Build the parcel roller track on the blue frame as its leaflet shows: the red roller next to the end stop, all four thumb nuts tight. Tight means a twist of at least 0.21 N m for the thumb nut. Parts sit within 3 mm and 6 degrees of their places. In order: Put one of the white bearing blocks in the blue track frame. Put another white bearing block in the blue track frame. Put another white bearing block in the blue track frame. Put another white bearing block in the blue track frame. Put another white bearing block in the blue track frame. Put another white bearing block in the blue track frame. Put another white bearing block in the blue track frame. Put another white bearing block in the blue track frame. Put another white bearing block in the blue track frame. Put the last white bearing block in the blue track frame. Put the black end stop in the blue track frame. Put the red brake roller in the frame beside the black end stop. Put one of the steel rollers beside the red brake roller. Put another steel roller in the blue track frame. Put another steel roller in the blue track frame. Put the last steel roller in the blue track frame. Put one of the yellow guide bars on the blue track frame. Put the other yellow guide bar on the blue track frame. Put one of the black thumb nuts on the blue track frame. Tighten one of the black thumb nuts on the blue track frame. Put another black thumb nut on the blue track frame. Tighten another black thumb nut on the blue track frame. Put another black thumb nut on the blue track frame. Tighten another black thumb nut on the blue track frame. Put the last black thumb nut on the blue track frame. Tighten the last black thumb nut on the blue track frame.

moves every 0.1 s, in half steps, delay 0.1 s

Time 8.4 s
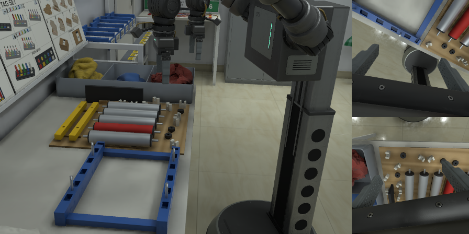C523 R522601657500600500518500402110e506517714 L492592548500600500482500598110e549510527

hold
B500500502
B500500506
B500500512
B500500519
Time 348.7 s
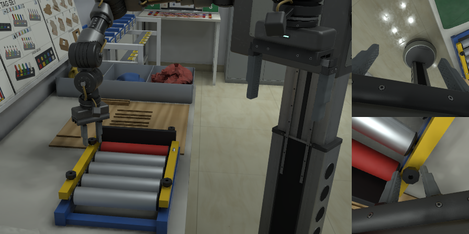C523 R435650547500600500427500432037e447540592 L543557402500600500432500573110e603475416

hold
hold
hold
R500500500500500500463
hold
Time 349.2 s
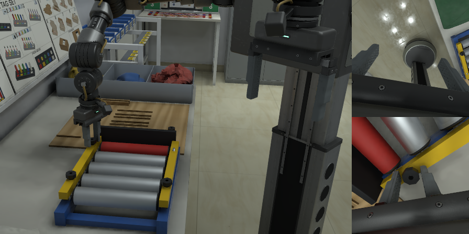C523 R435650547500600500451500413037e446539591 L543557402500600500432500573110e603475416

hold
hold
R502498502500524500500e500498500
R502498502500566500500
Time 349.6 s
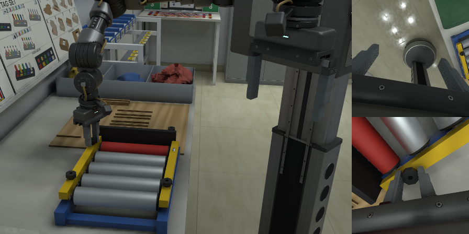C523 R435650547500600500452500412027e446539591 L543557402500600500432500573110e603475416

R502498502500600500500
R502498502500612500500
R502498502500614500500
R502498502500614500500
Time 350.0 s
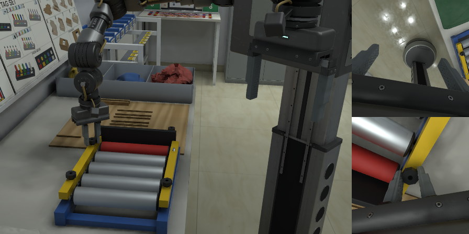C523 R435650547500600500412500452027e447541593 L543557402500600500432500573110e603475416

R502498502500616500500
R500498502500616500500e503514508
R500498502500616500500
R500498502500614500500
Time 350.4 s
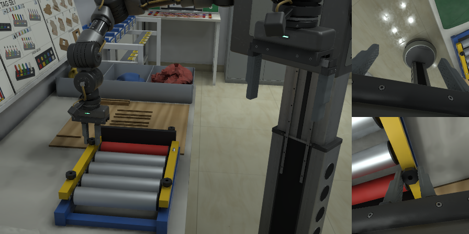C523 R435650547500600500404500529027e448544595 L543557402500600500432500573110e603475416

R500498502500614500500
R500498502500614500500
R500498502500616500500e503512506
R500498502500614500500
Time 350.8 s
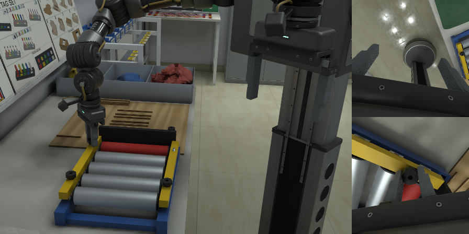C523 R435650547500600500461500592027e449548597 L543557402500600500432500573110e603475416

R500498502500616500500
R500498502500616500500
R500498502500616500500
R500498502500616500500
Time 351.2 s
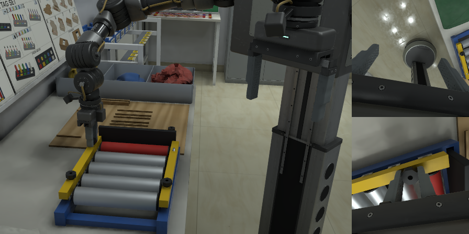C523 R435650547500600500528500596027e449551598 L543557402500600500432500573110e603475416

R500498502500616500500e503508504
R500498502500616500500
R500498502500616500500
R500498502500616500500
